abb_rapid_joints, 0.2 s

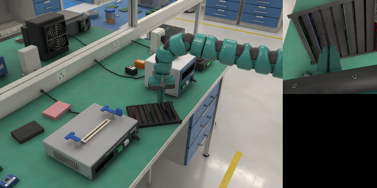R joints 104 34 -36 1 11 -32 -119, 506 -644 78, 0 -1 -100, 100 -4 0, 3. Torso joints 640. Camera 826 358 797, -19 -82 -55, -98 22 1
MoveAbsJ [104.0,33.9,-36.1,0.9,10.9,-32.1,-118.6], vmax, fine, tool0;
g_MoveTo 2.5;
Set_torso [640.4];

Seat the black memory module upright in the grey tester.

MoveAbsJ [100.4,34.0,-35.6,2.1,11.7,-33.3,-110.0], vmax, fine, tool0;
g_MoveTo 0.0;
